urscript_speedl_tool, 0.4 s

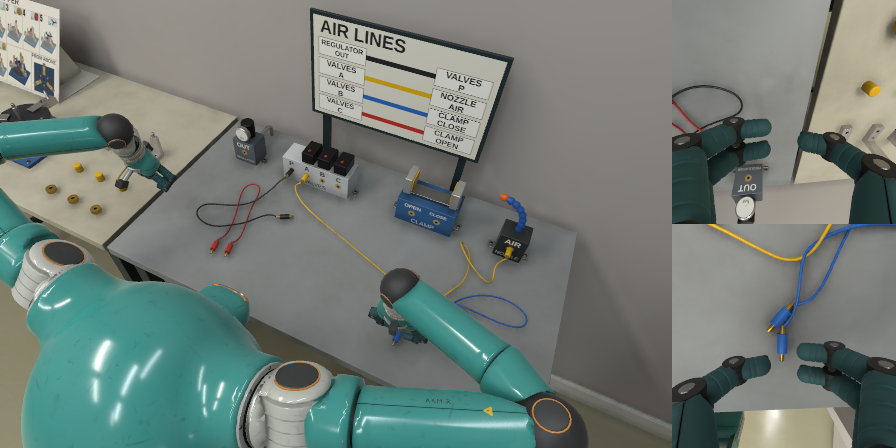R 155 890 454, 13 98 18, 91 -5 -41, 23, tips 0 -20 129, 12 19 130, -12 19 130. L -443 821 830, 3 94 33, -90 -13 43, 23, tips 0 21 130, 12 -19 131, -12 -19 131. Base. Camera 943, 1 76 64, 100 -2 0

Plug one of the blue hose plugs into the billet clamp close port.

speedl(in_tool([-0.010, -0.009, 0.035, 0.00, 0.00, 0.20]), a=5) # right
rq_move(210) # right
set_thumb([0.000, 0.000, 0.000]) # right
set_index([0.000, 0.000, 0.000]) # right
set_middle([0.000, 0.000, 0.000]) # right
speedl(in_tool([0.000, 0.000, 0.000, 0.00, 0.00, 0.00]), a=5) # left
rq_move(209) # left
set_thumb([0.000, 0.000, 0.000]) # left
set_index([0.000, 0.000, 0.000]) # left
set_middle([0.000, 0.000, 0.000]) # left
set_base([0.000, 0.000, 0.000])
